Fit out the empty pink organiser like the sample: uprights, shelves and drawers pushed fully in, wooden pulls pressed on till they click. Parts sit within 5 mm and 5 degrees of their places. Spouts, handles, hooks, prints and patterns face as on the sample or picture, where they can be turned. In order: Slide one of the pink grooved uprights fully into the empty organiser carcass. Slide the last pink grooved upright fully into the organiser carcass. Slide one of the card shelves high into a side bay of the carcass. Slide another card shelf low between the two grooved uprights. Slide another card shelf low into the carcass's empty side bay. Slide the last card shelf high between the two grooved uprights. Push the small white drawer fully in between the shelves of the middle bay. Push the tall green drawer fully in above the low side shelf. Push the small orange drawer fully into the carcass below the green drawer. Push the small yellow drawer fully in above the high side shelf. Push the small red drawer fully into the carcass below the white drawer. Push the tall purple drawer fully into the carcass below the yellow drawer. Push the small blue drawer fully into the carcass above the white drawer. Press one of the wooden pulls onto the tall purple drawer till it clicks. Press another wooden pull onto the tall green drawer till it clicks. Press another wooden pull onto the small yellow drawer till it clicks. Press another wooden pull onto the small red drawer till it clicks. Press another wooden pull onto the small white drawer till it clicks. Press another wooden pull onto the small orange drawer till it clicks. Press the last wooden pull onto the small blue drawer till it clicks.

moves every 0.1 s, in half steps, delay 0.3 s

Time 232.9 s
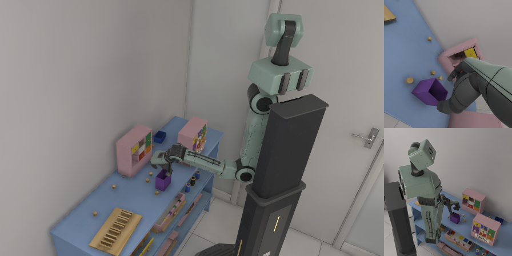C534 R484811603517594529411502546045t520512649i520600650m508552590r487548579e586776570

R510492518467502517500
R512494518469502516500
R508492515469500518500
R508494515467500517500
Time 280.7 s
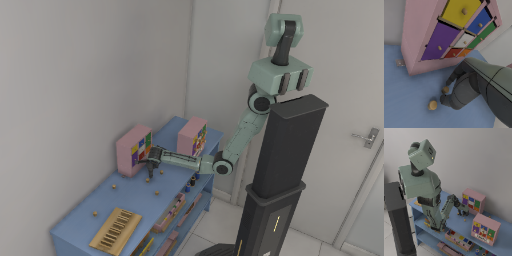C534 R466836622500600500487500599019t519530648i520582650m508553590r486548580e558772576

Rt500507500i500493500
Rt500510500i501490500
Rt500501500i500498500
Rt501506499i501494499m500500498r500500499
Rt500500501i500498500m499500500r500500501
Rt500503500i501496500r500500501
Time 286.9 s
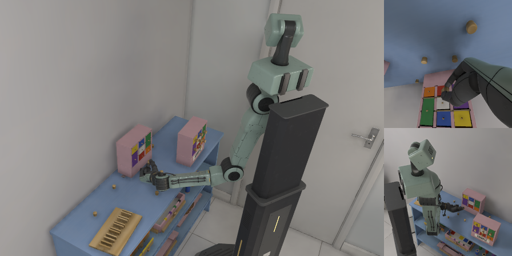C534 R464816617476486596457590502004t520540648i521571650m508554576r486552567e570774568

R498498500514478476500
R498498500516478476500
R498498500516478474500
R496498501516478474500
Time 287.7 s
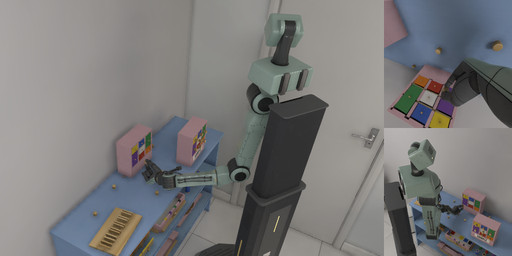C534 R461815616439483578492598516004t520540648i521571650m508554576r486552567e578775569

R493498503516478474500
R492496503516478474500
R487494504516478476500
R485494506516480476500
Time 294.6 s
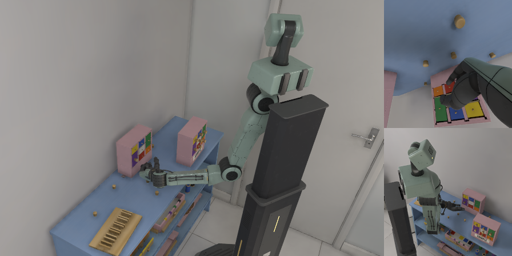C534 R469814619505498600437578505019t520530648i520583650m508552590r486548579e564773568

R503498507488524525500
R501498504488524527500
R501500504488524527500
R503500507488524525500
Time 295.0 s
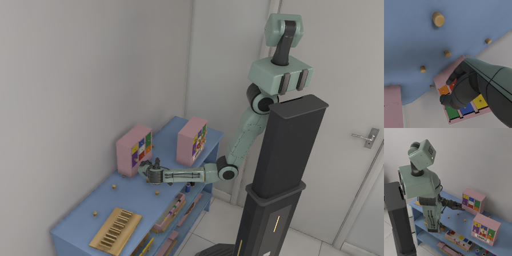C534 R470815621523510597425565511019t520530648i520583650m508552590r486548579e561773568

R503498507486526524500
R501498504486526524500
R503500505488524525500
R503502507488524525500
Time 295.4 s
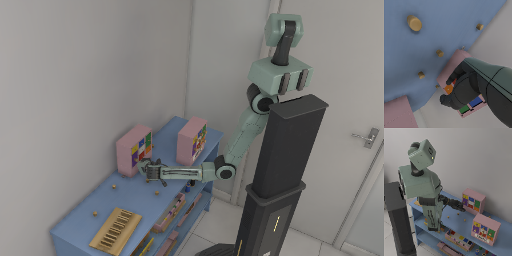C534 R471815621537525589416551521019t520530648i520583650m508552590r486548579e558772569

R503500507488526525500
R503498507488526525500
R503500507488524525500
R505500507488526525500
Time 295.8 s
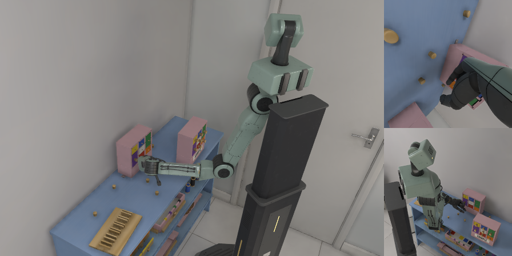C534 R472816622547541578413537533019t520530648i520583650m508552590r486548579e556771570

R505500507489526523500
R503500507491526523500
R503502507490526525500
R505502507488524525500
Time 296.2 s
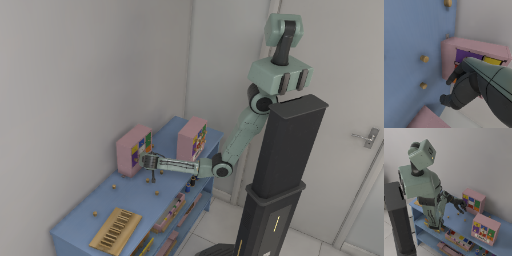C534 R473817623552557564415524548019t520530648i520583650m508552590r486548579e555771571

R507502507488524525500
R507502507490526525500
R505504507491526523500
R505504507489526523500
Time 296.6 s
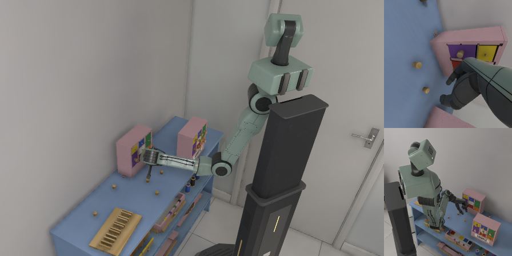C534 R474818624551572548423513562019t520530648i520583650m508552590r486548579e556771573

R507506507488526525500
R509506507490526525500
R509508507491526523500
R509510505491526523500
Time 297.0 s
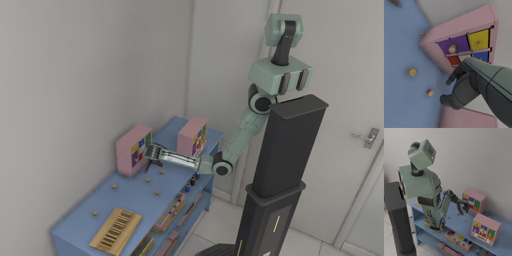C534 R475819624544584532435505576019t520530648i520583650m508552590r486548579e558772574

R509512507491526523500
R509516505491524521500
R509518505494518515500
R508514503497510510500
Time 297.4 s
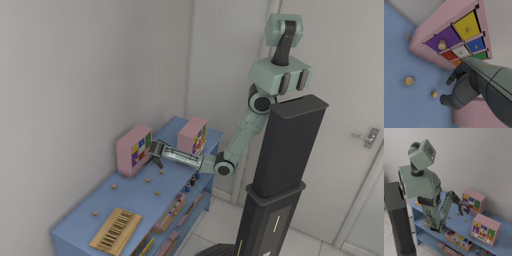C534 R477822625533593517451501587019t520530648i520583650m508552590r486548579e561773575

R504508501497504506500
hold
hold
hold
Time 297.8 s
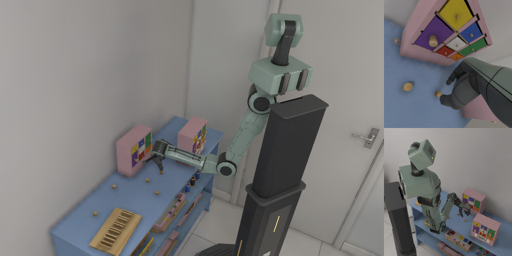C534 R478825626524597510462500592019t520530648i520583650m508552590r486548579e564773575

hold
R502508500
R504518503
R508528503
R510536503
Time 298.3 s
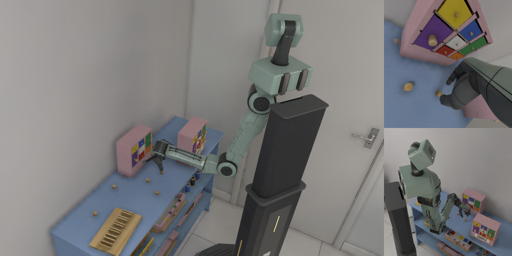C534 R478826626524597509462500592019t520530648i520583650m508552590r486548579e564773575

R510536503
R508528503
R506518503
R504512501
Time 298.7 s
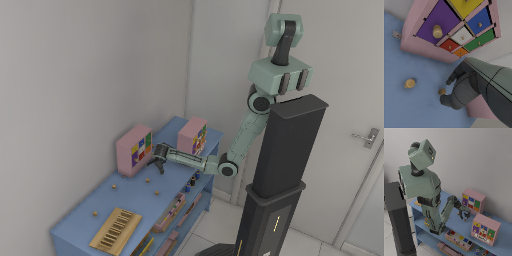C534 R480833626524597509462501592019t520530648i520583650m508552590r486548579e565774575

hold
hold
hold
R500500500t500503500i500498500
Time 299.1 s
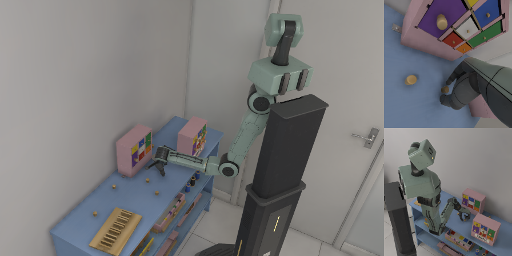C534 R481836627524597509462500592019t520530648i520583650m508552590r486548579e566774575

Rt500506500i500495500
Rt500509500i501491500
Rt500509500i501490500
Rt500502499i500497499m500500499
Rt500498500i500501500m499500500
Rt500503499i500496499m500500499
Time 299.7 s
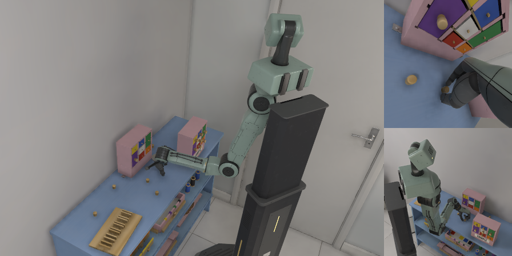C534 R481836627524597509462500592009t520537648i521577650m508552590r486548579e566774575

Rt501510498i502490498m500500496r500500497
Rt501515496i502486496r500500496
Rm500500496
Ri502487496m500500496r500500497
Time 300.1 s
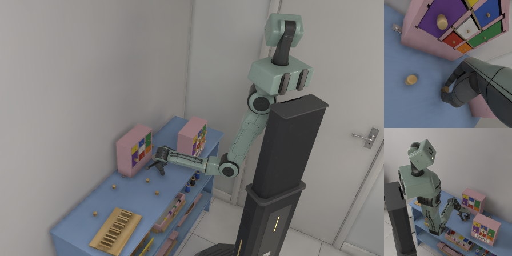C534 R481836627524597509462500592005t520538648i521573649m508552589r486548579e566774575

Rm500500496r500500497
Rm500500496r500500497
Rm500500496r500501497
Rr500501497
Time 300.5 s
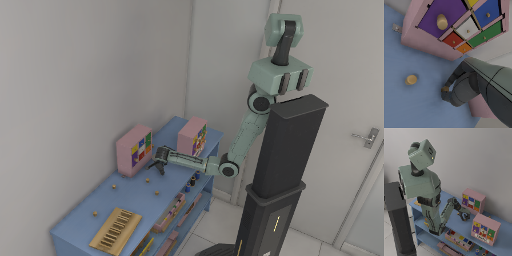C534 R481836627524597509462500592003t519540648i521572649m508553583r486548575e566774575

R500496500t502513496m500500497r500501497
R500490500
R500480502499504504500m500501497r500501498
R497468506499508508500
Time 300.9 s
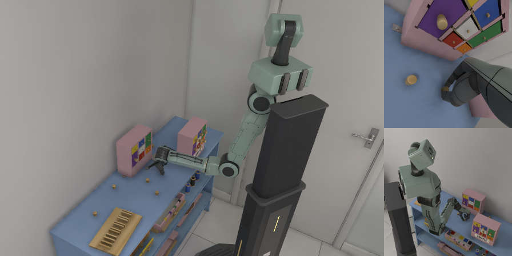C534 R481836627524597509462500592003t519540648i522572649m508553579r486549571e566774575

R495464509498512516500
R492468513497516524500r500501499
R492476515496520526500
R492480515494520527500
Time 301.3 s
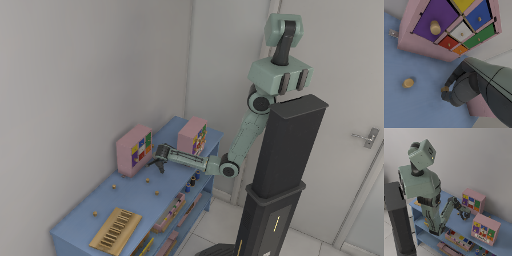C534 R480830628517598507467499594004t520540648i522572649m508554576r486550568e567774575

R491482517494520529500
R491482517496520530500
R492482515496522528500
R492484513494522527500
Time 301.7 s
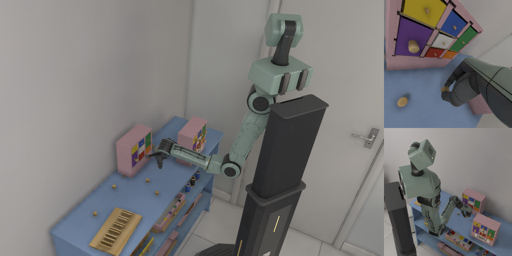C534 R477825630500600503480497598004t520540648i522572649m508554576r486551568e570774575

R492486515494520529500
R492486515496520530500
R492484513496520528500
R492486513494520527500
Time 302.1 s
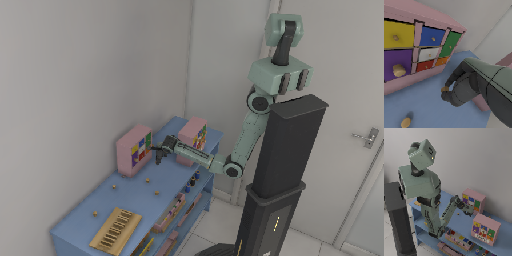C534 R475822634478598500497499600004t520540648i522572649m508554576r486551568e573775574

R492486515494520529500
R492484515496520530500
R492486513496520530500
R494486511494520529500
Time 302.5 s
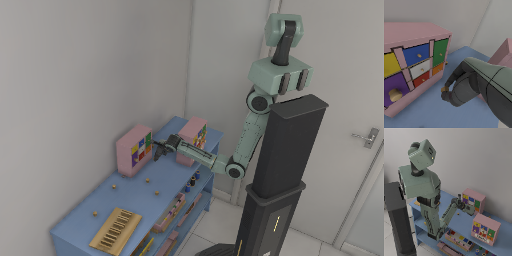C534 R472818637457590502512504599004t520540648i522572649m508554576r486551568e576775574

R494486511494520527500
R494486513494520527500
R494488513494520529500
R494486511494520529500
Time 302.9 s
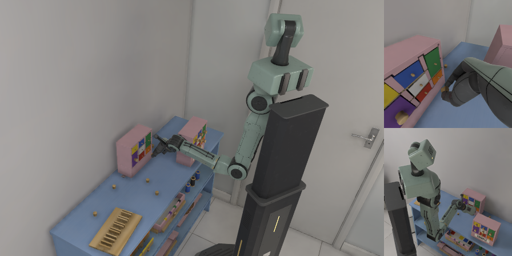C534 R469814640439579506526513596004t520540648i522572649m508554576r486551568e579775573

R499486510494518529500
R501486508496518530500
R503486508494518529500
R503486507494518529500
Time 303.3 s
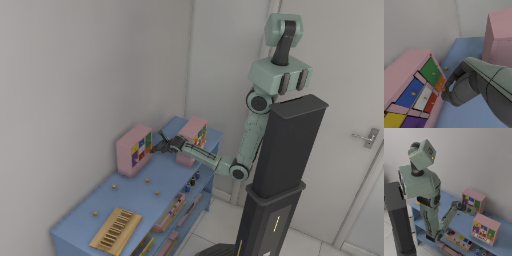C534 R467810643424564513536524590004t520540648i522572649m508554576r486551568e581776572

R507486505493518531500
R510486503495518532500
R509486505496516530500
R509488505496514530500
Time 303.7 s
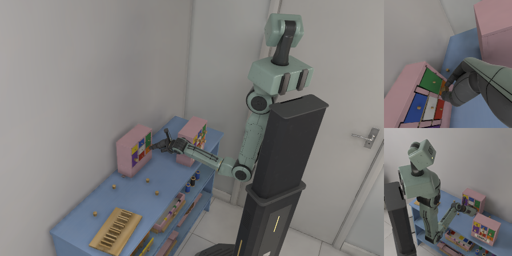C534 R467807645414546522541537583004t520540648i522572649m508554576r486551568e585776570

R505490505497512524500t503512497
R499494504498508516500
R497496504499504510500
R500498502499502504500
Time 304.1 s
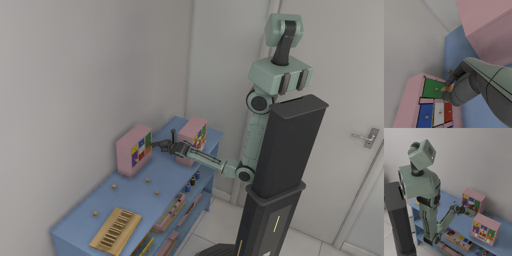C534 R469803647409527531541549577004t520540648i522572649m508554576r486551568e588776569

hold
hold
hold
hold
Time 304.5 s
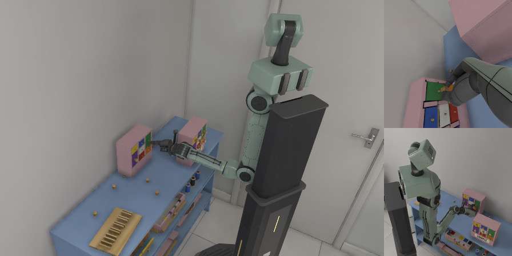C534 R469802647408521534540552575004t521540648i522572649m508554576r486551568e588776569

R498500502
R493500503
R489500505
R489500505498500498500
R491500505
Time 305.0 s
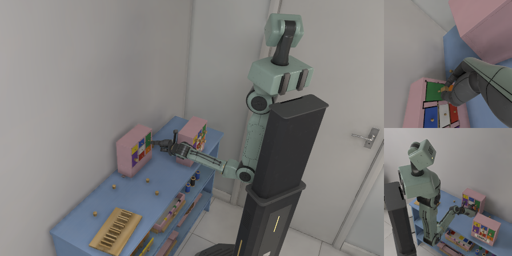C534 R469802648408521534540552575004t521540648i522572649m508554576r486551568e588776569

R493500503
R493500503
R493498503
R493498505
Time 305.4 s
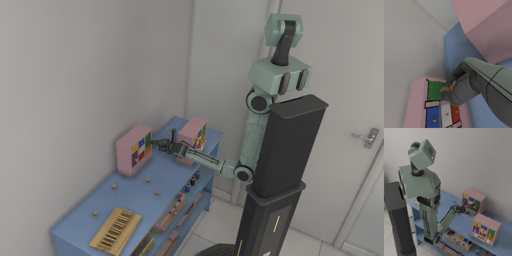C534 R467802649409523534541552575004t521540648i522572649m508554576r486551568e585776570

R491500505
R492500503
R494500501
R498500502
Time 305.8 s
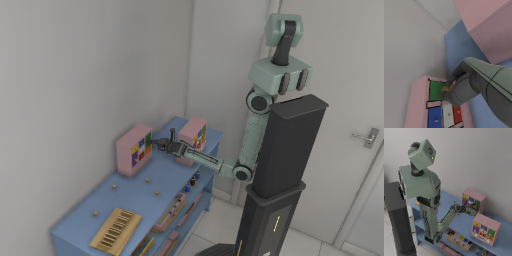C534 R465802650409523534541552575004t521540648i522572649m508554576r486551568e583776571

hold
hold
Rt501512496i502488496
Rt500506498i500494498
R498500502t500499500i499500500
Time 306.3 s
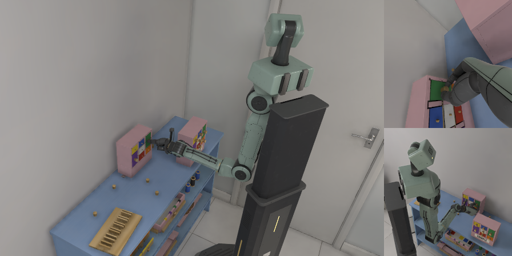C534 R464802650409523534541552575004t520539648i521572649m508554576r486551568e583776571

Ri500501500
hold
Rt500499500i500501500
Ri500502500
Rt500494500i499506500m500500501r500499501
Rt500491500i499508500m500499506r500498506
Rt500493500m500499505r500497508
Rt499497500m500499509r500498508
Rm500500505r500499506
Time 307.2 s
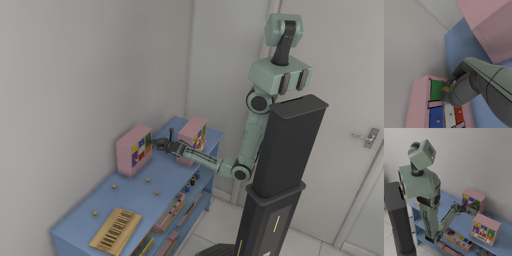C534 R464802650409523534541552575011t520535648i521577650m508554576r486551568e582776571

Rm500501505r500500504
Rm500500503
Rm500500503
Rr500500501
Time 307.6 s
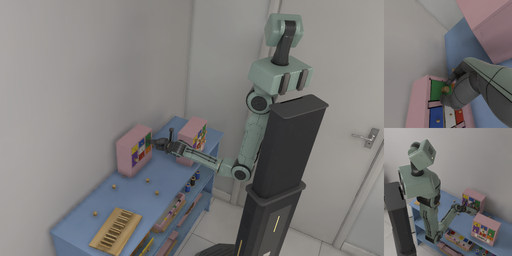C534 R464802650409523534541552575018t520530648i520582650m508552585r487548578e582776571

Rm500500502
R505500497
R509500495
R522500489
R535500481
R533502470505494497500
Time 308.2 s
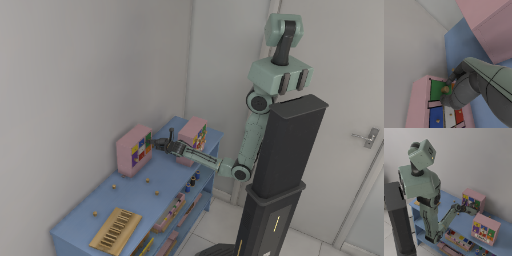C534 R465802649409523534541552575018t519530648i520582650m508552589r486548580e583776571

R518502460508484487500
R502502456511478481500
R490504456513474480500
R484506455513474478500
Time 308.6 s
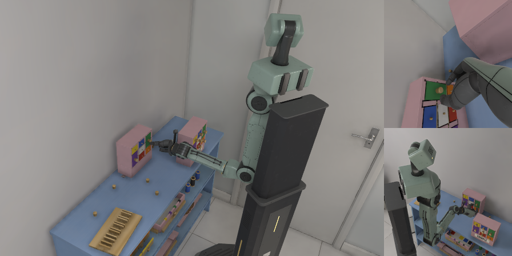C534 R471802644408524531539550577018t519530648i520582650m508552589r486548580e591776568

R482506457513474478500
R480506457513472478500
R480504457513472478500
R478504456513474480500
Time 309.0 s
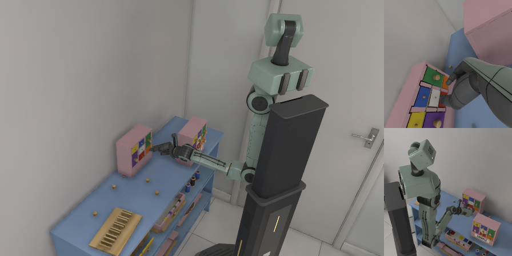C534 R468804634409538517531536588018t519530648i520582650m508552589r486548580e594775567

R476506456513474480500
R476508456513472478500
R476508456513472478500
R476508456513474480500
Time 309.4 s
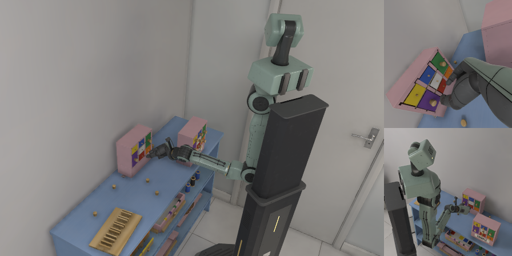C534 R463806622415553502515521597018t519530648i520582650m508552589r486548580e592776568

R474506458515474480500
R472508458515472478500
R472508458513474478500
R470508459513474480500
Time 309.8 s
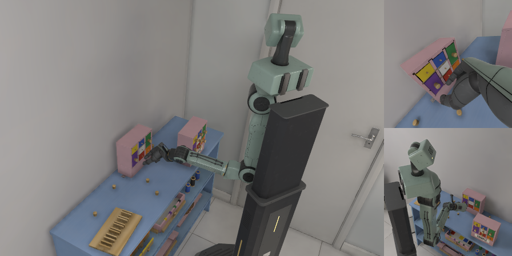C534 R459808613425565493500510599018t519530648i520582650m508552589r486548580e588776569

R467510461513474480500
R465510461515474478500
R463510462515474478500
R460512466515474478500
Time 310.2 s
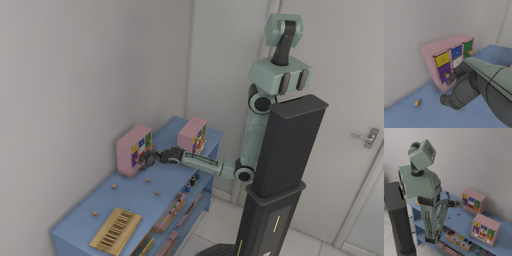C534 R453811604439578487480501598018t519530648i520582650m508552589r486548580e581776571

R458512472513474478500
R455512475513474478500
R453512479515474478500
R450514483515474480500
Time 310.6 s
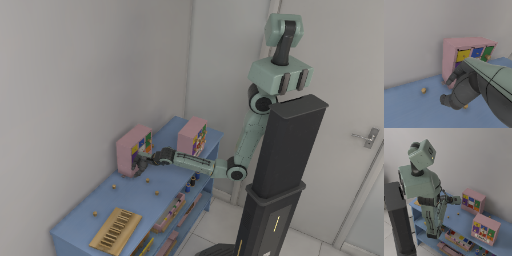C534 R445814596456589487461494592018t519530648i520582650m508552589r486548580e569774571

R449514487513474480500
R448514495513474478500
R447514500513476478500
R449518505513476480500
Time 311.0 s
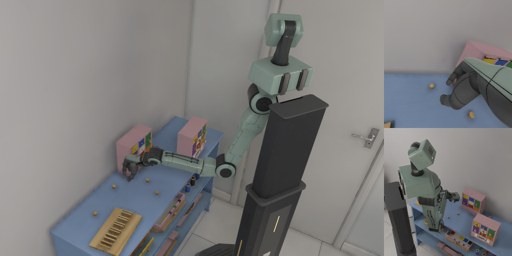C534 R435817592474596490442493581018t519530648i520582650m508552589r486548580e555771571

R450522507511476479500
R458522508509480483500
R473518506505488491500
R487512504503494494500
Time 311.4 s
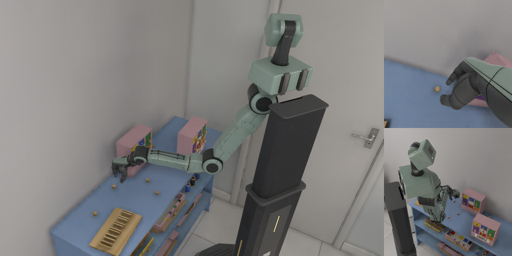C534 R424822592492600497427497568018t519530648i520582650m508552589r486548580e538763573

hold
hold
hold
hold
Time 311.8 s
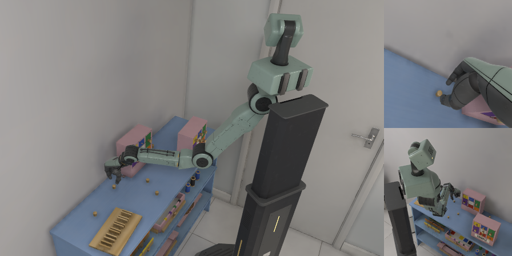C534 R419825593501600500421501561018t519530648i520582650m508552589r486548580e531759573

R500502500
R500508500
R500518500
R502528498500498502500
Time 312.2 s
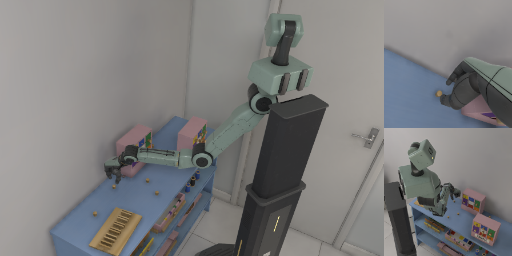C534 R419825593500600500421500562018t519530648i520582650m508552589r486548580e531760573

R502536498
R502536500
R500530500
R500520500
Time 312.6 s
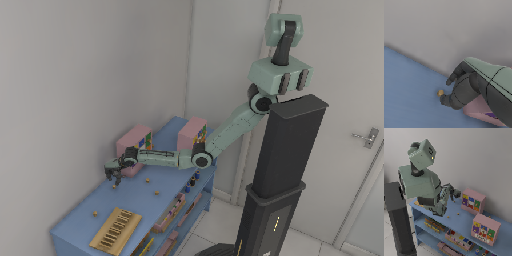C534 R419830593500600500421500561018t519530648i520582650m508552589r486548580e531760573

R500512500
hold
hold
hold
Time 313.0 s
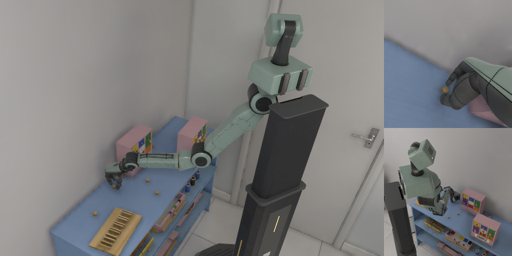C534 R419836593500600499421500561018t519530648i520582650m508552589r486548580e530759573

R500500500t500502500i500498500
Rt500506500i500494500
Rt500509500i501491500
Rt500504500i500495500
Rt500503499i500497499m500500499r500500499
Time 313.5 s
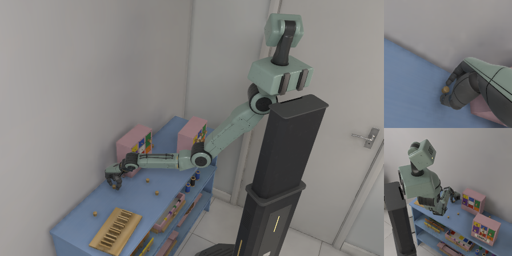C534 R419836593500600500421500561015t519532648i520580650m508552589r486548580e530759573

Rt500499500i500500501m499500500r500501500
Rt500502501i500497501
Rt500502501
Rt500504500i500496499m500500501
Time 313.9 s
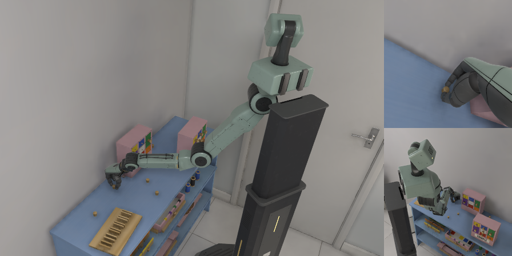C534 R419836593500600500421500561007t520537648i521575650m508552589r486548579e530759573

Ri501494498r500499500
Rt501509498i502490497m500500497r500500497
Rt501513496i502486496
Rt501514496m500500496r500500496
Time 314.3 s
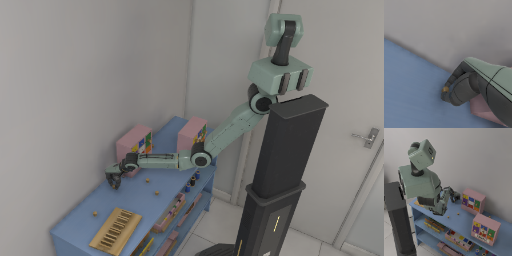C534 R419836593500600500421500561005t519538649i521572650m508552590r486549580e530759573

Rt502514496i502487496m500500496r500500497
Rt502512496r500500497
Rt502511497i502489497m500500496r500500497
Rt502510497m500500496r500501497
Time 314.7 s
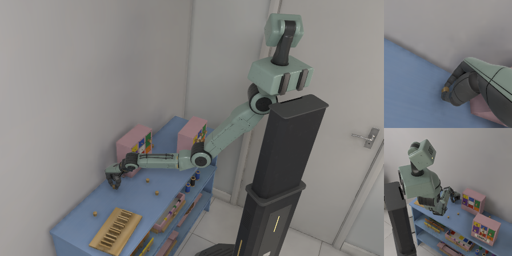C534 R419836593500600500421500561004t519539649i521571650m508552585r486549576e530759573

R500496500i501490497r500501497
R500490500t502509498m500500496r500501497
R504478503502496498500i501491497r500501497
R507464505507490495500t502508498m500500497r500501497
